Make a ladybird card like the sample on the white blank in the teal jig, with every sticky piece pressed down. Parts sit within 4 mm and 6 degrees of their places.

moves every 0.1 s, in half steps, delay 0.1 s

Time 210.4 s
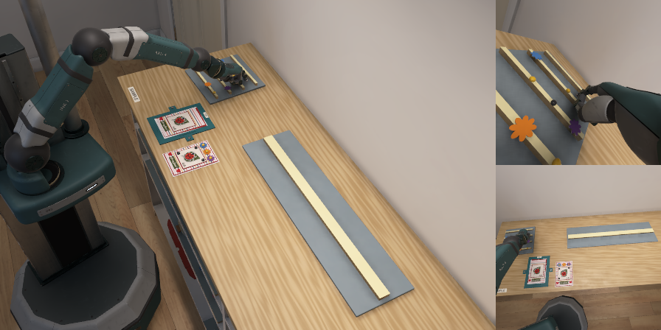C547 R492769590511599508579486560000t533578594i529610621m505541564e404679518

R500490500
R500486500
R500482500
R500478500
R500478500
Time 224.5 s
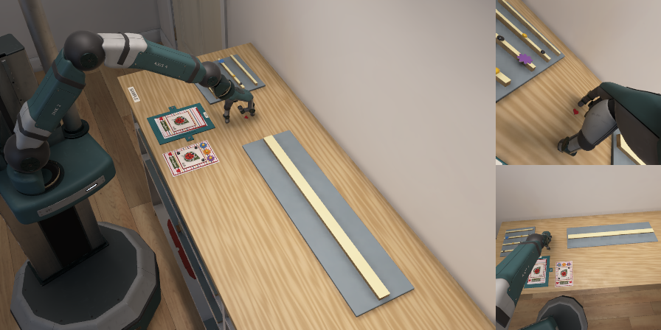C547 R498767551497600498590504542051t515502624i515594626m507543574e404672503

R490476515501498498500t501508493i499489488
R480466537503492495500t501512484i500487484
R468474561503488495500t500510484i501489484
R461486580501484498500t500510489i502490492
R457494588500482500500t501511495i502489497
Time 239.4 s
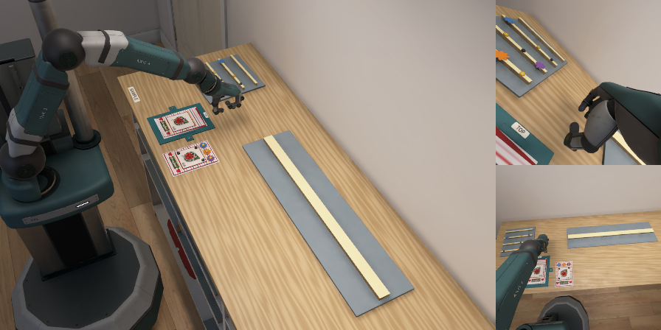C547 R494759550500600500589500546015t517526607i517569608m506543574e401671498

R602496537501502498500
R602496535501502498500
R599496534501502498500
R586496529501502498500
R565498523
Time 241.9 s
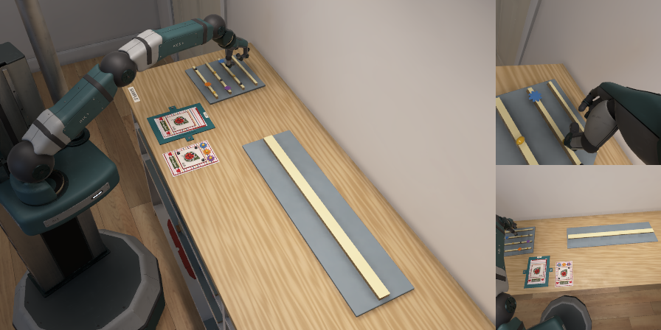C547 R490758618501600500568499574015t517526607i517569608m506543574e412702529

R501498498 B500500518
hold
R501500498
hold
hold
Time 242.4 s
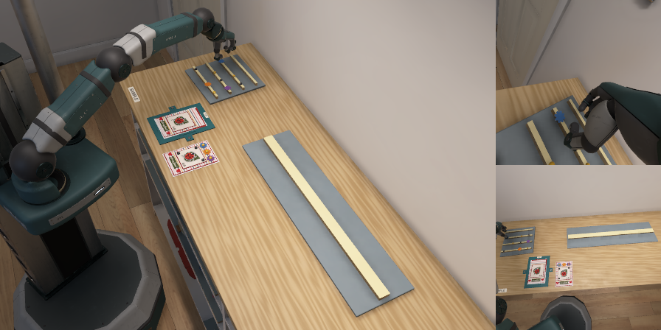C547 R484758624501600501564499577015t517526607i517569608m506543574e411702531

R498502501
R492514507
R484526515502498499500
R482532518
R487528512500498500500
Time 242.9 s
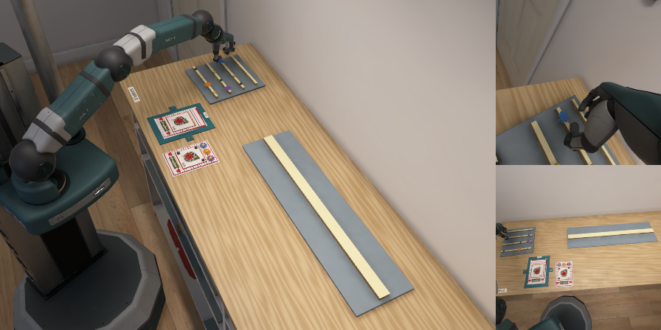C547 R482762626501600501564498577015t517526607i517569608m506543574e410703532

R492524507500498500500
R495520504
R498512501
hold
R500500500
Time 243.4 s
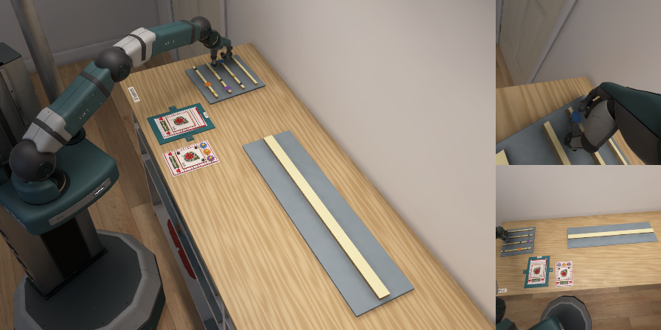C547 R480767627501600501563498578015t517526607i517569608m506543574e410704533

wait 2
Rt500505500i500495500
hold
Ri500495500
Rt500501500i500496500
Rt500499499i500499499m500500499
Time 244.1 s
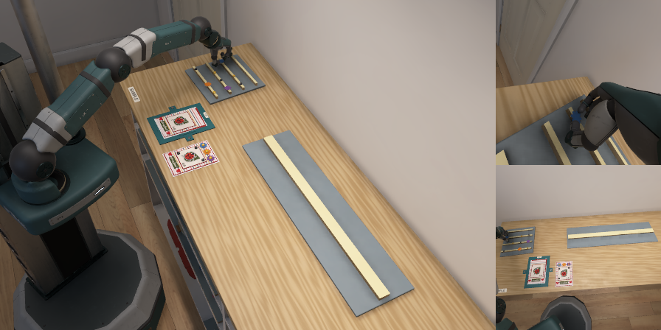C547 R480767627501600501563498578009t517529607i518564608m506543574e410704533

Rm500500497
Rt500502499i500497499
Rm500500497
Rm500500497
hold
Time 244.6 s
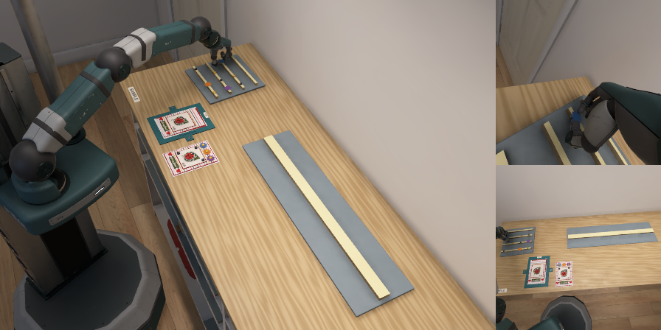C547 R480767627501600501563498578009t517529607i518563608m506543570e410704533

R499496498
R498476499
R493456496498498501500
R475456480
R456470463500498500500
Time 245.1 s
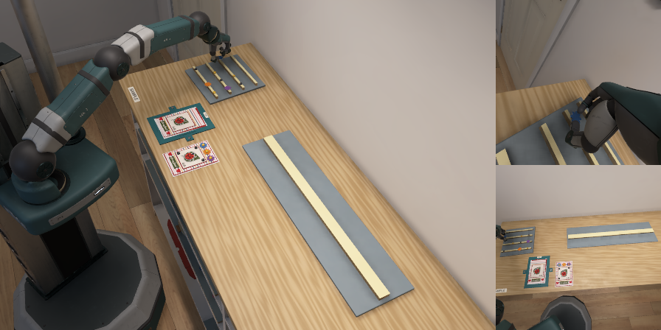C547 R478761625501600500562499578009t517529607i518563608m506543569e408698531

R437484448500498500500
R424496439500496500500
R420500434
R418500432498496501500
R418502434498496501500
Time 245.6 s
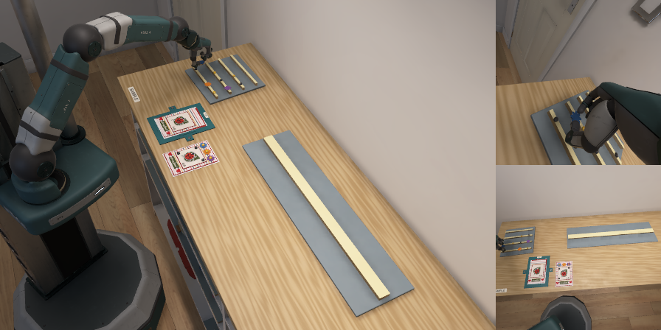C547 R459758609501600502560498580009t517529607i518563608m506543569e395674517

R419504436498496501500
R421502435499496502500
R426500438497496503500
R436502450498496501500
R449502461498496501500
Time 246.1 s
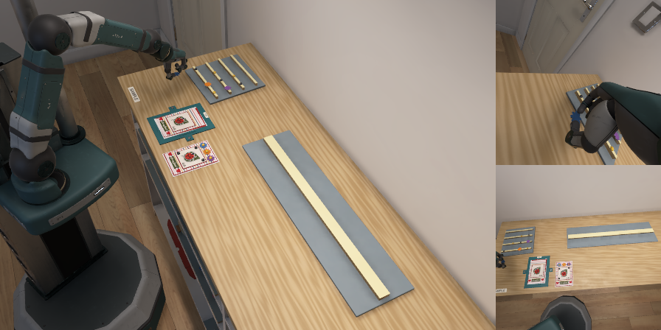C547 R440759593501600502557498582009t517529607i518563608m506543569e383662504

R471500477
hold
hold
hold
hold
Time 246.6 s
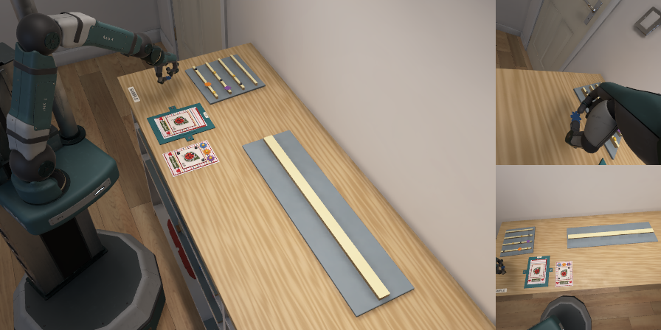C547 R436759590501600501556499583009t517529607i518563608m506543569e380660501

B500500492
B500500477
R501500498 B500500459
B500500446
R502500499 B500500436
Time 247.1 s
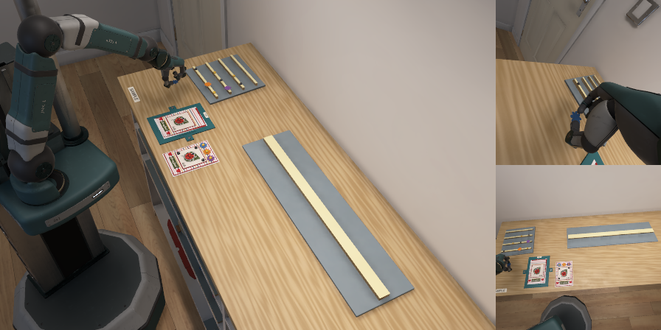C547 R447759580501600501564499577009t517529607i518563608m506543569e382660498

B500500430
B500500429
B500500433
B500500441
B500500451
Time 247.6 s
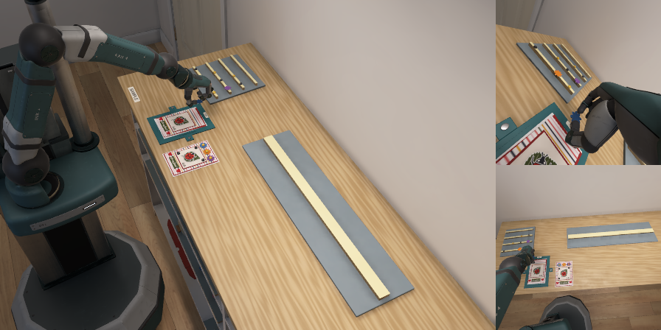C547 R468759553501600500581499558009t517529607i518563608m506543569e385660489

B500500465
R498500501 B500500482
B505500496
B518500501
B532500501
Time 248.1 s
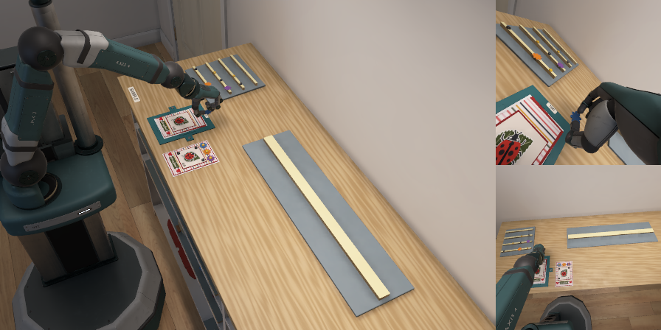C547 R474759543501600500585499553009t517529607i518563608m506543569e387660484

B539500501
B533500501
R497500505 B519500501
B505500507
B499500521
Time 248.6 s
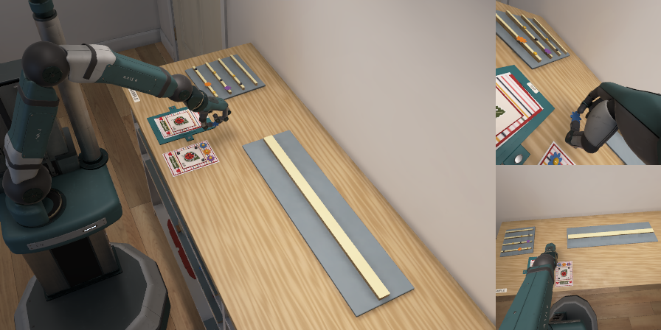C547 R479759531501600501585499553009t517529607i518563608m506543569e393660472

B499500539
R500498500 B500500554
B500500562
B500500563
R500500500 B500500557
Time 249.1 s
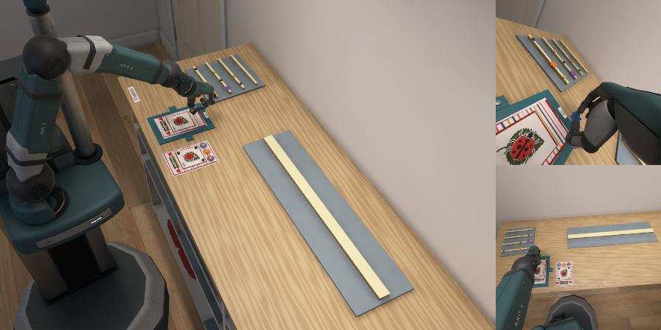C547 R464759554501600501573499569009t517529607i518563608m506543569e391660480

B500500546
B500500529
R499500498500500500500
R501500498
hold
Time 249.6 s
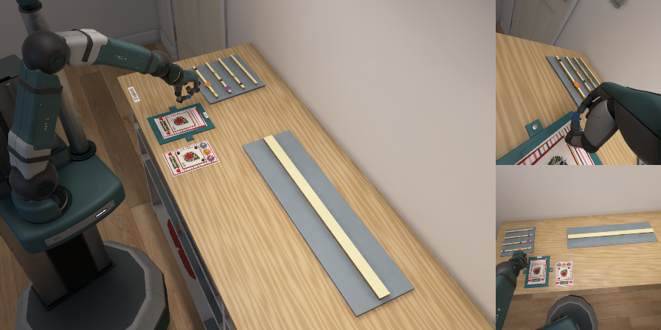C547 R456759564501600501566499575009t517529607i518563608m506543569e390660483

hold
hold
R507518488500502500500
R514536475500506500500
R514540475502506499500
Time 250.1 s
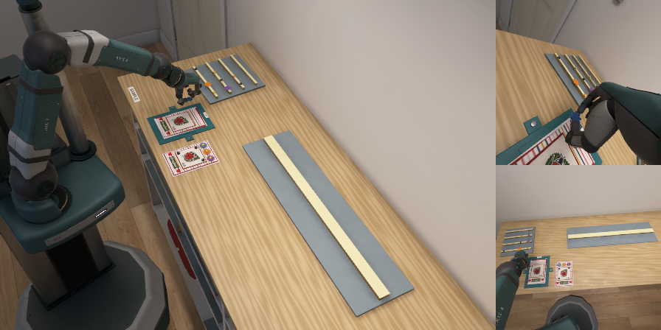C547 R457763561501600501568499574009t517529607i518563608m506543569e391661483

R510532483502504499500
R505526490500502500500
R505522494
R501514498
Rt500501500
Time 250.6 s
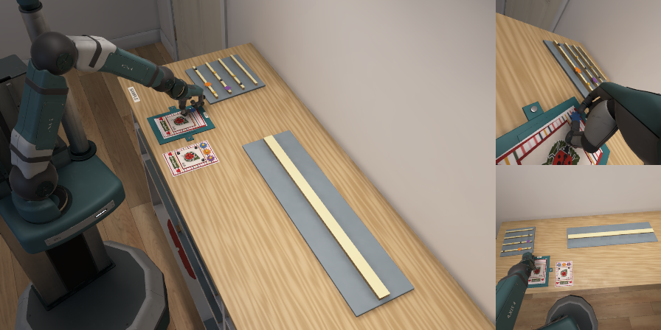C547 R459769559501600501569499572009t517529607i518563608m506543569e393662485

R499500498i500499500
Rt500499500i500501500
Rt500497500i500503500
hold
Rt500499500i500503500m500500502
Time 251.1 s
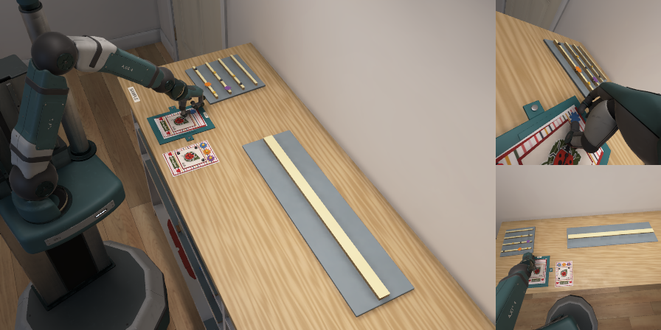C547 R459769559501600501569499572012t517527607i518565608m506543569e393662485

Rm500500504
Rm500500504
Rm500500503
R500498500m500500502
R500496500
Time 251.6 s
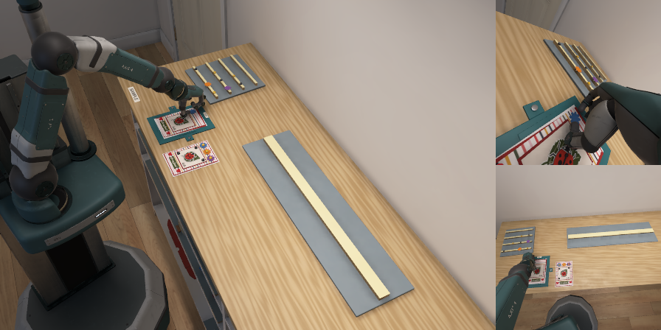C547 R459769559501600501569499572013t517527607i518567608m506543573e393662485

R500496500
hold
hold
R500498500498500501500t500501499i500499499
R500498500499500502500t500503499i500497499m500500499
R499500498t500505500i500495500m500500501
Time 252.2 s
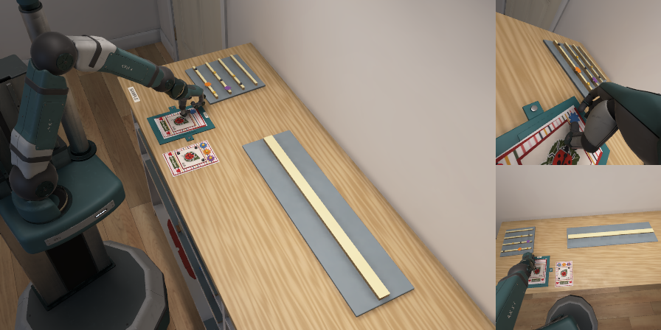C547 R459769559501600500569499572012t517527607i518567608m506543574e393662485

R497500497t500501500i500499500m500501500
R496500495t500501499i500499499m500500498
R494500495t500502500i501495500m500501500
R494500495t500503500i500495500m500500501
R496500495t500504501i500496501
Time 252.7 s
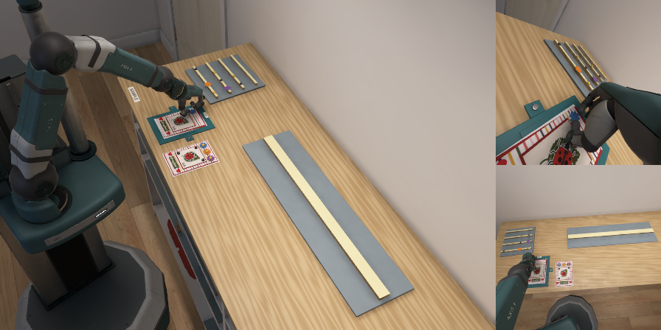C547 R458769558500600500569500572006t517531606i518562608m506544573e393662484

R499506496i500496500
R499510498t500503500
R500510500
R500508500i500499500
Rt500499499i500498499m500500499
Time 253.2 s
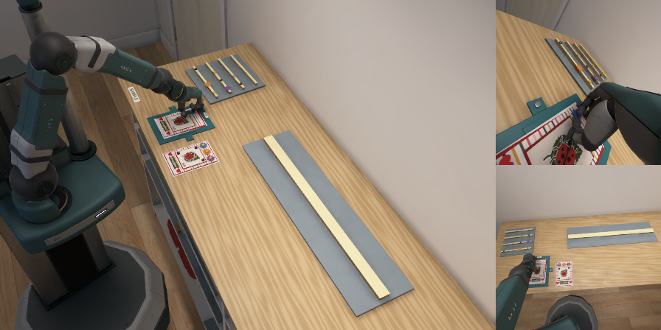C547 R458770557500600500569499572000t517535606i518557607m506543574e393662484

R498508499m500500498
R497508497i500499500
R494506495i499502501m500500501
Rt500500501i499503501
hold
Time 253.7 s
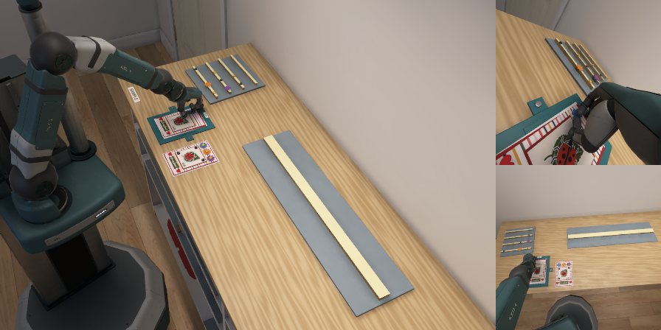C547 R457770557500600501569499572000t517535605i519557607m506543573e393662484

Ri499503502
R499506498t500499501
Rt500496501i499505502
R499498498498500501500i499506502
R500486500t501496502
R504466507498498501500t500498501i499504502
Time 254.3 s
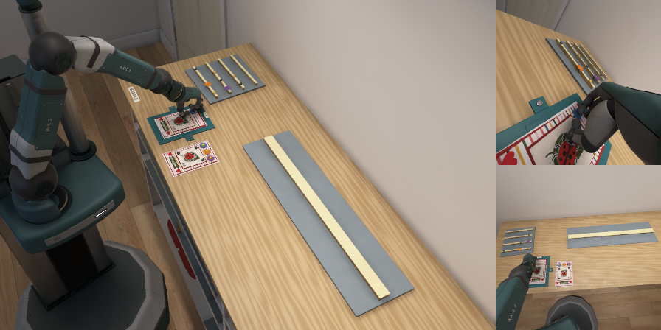C547 R457769557500600500569500572006t517532607i518563608m506543574e392661484

R511450518t500494500i499506500
R524456541500498500500t499493500
R538474566500496500500
R544486579500496500500t500498500i500501499
R544490579502496499500
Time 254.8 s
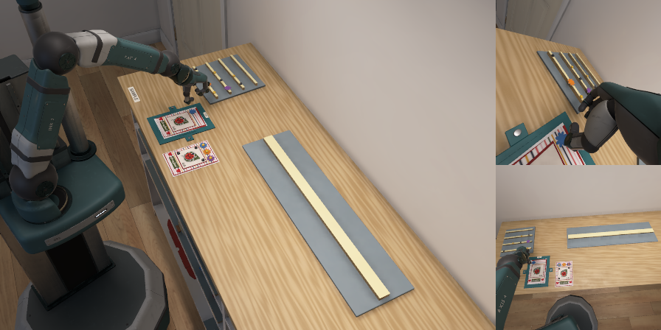C547 R465760570500600499567501574016t517525607i517569608m506543574e396665489

R542492573
R539492570502498499500
R532494559501498498500
R526494547501498498500
R514496527
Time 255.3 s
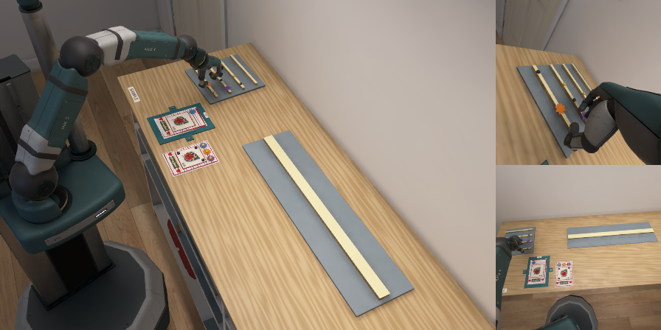C547 R474758587500600500565500576015t517526607i517569608m506543574e404675500

hold
hold
hold
R488514510502498499500
R478528517501496498500
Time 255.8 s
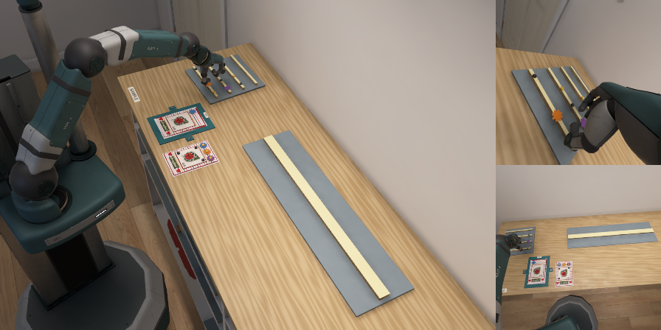C547 R474759589500600501565499576015t517526607i517569608m506543574e404676501

R476532517501494498500
R483528513
R488524510500498500500
R493522506
hold
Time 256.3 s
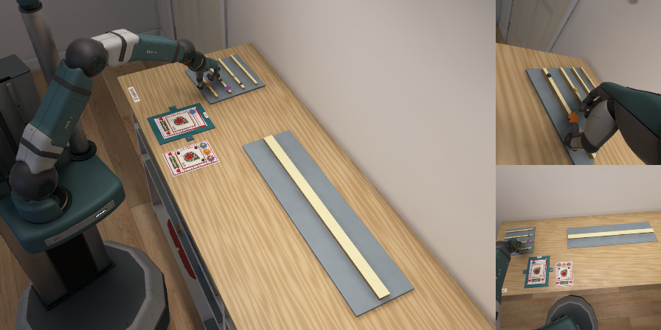C547 R470767592501600501562498578015t517526607i517569608m506543574e404678503

R499504498
hold
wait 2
Rt500505500i500495500
hold
hold
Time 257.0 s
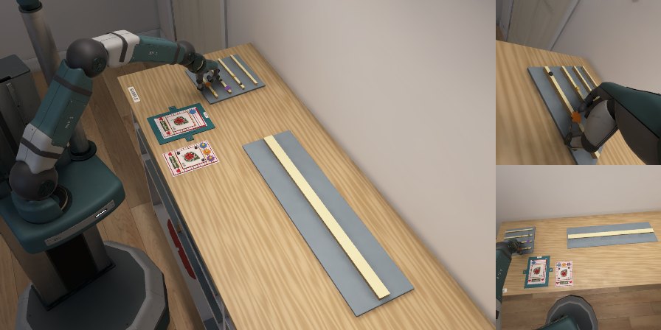C547 R470767592501600501562498578010t517529607i517565608m506543574e404678503

Ri500496500
Rt500499499i500499499
Ri500498499m500500497
Rt500501499i500497499
Rm500500497
Rm500500497
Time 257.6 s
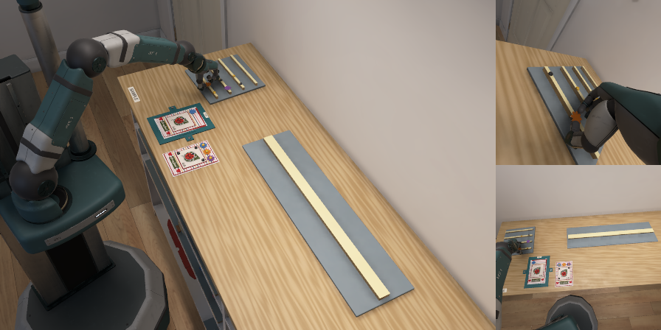C547 R470767592501600501562498578009t517529606i518563608m506544571e404678503

hold
Rm500500498
hold
hold
R500478500
R496458495
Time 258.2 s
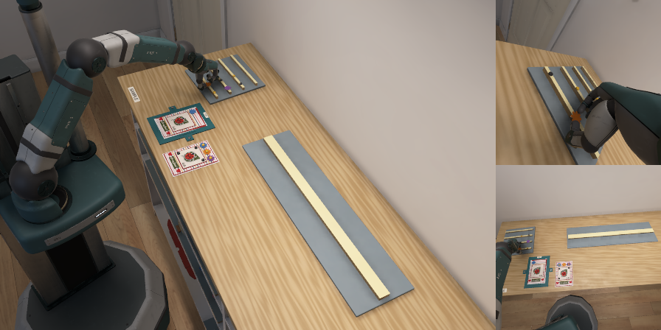C547 R470767592501600501562498578009t517529607i518563608m507544569e404677503

R488458479
R476470459500502500500
R466484439
R457494425500504500500
R456500421
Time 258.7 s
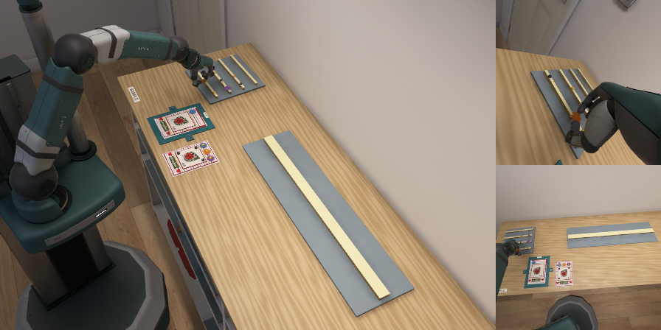C547 R464759582502600502563498577009t517529607i518563608m507544569e397667493

R458500427498502501500
R466500439499502502500
R473502451499502502500
R485502471
hold
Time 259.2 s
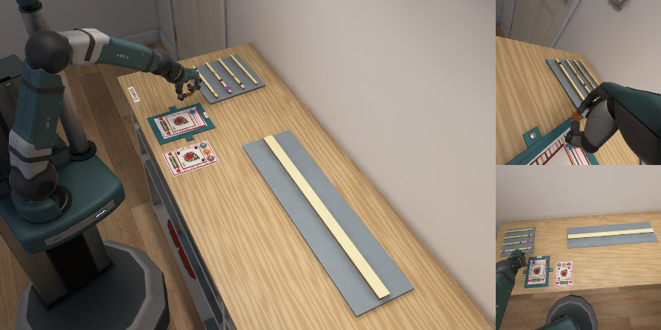C547 R455759565501600502565498576009t517529607i518563608m507544569e389660483

hold
R500500500500500500500
hold
hold
B500500499
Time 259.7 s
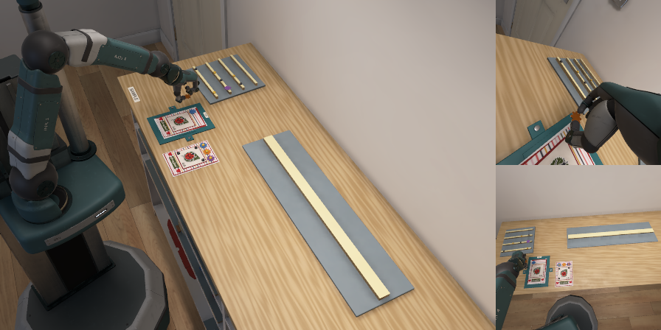C547 R455759565501600501565498576009t517529607i518563608m507544569e389660483

B500500490
B500500474
R502500499 B500500456
R501500498 B500500443
R501498498 B500500437
